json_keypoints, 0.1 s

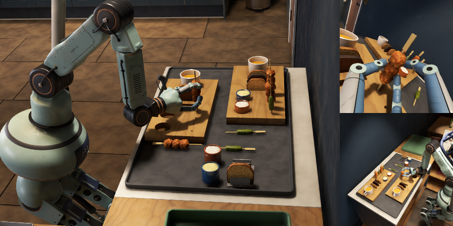R 465 89 928, 73 69 -1, 69 -73 3, 40, tips 0 -32 147, 21 14 146, -21 14 146. Base. Camera 717 -1623 1837, -18 85 -50, 98 16 -7
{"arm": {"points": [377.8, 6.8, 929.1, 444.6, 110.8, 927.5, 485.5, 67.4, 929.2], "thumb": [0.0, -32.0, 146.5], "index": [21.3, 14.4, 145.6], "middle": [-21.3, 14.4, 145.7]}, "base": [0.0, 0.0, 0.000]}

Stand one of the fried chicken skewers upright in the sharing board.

{"arm": {"points": [377.8, 6.8, 926.2, 449.6, 105.4, 924.8, 480.5, 72.8, 926.0], "thumb": [0.0, -28.0, 145.5], "index": [22.3, 11.4, 145.6], "middle": [-22.3, 11.4, 145.7]}, "base": [-0.2, -0.1, 0.000]}
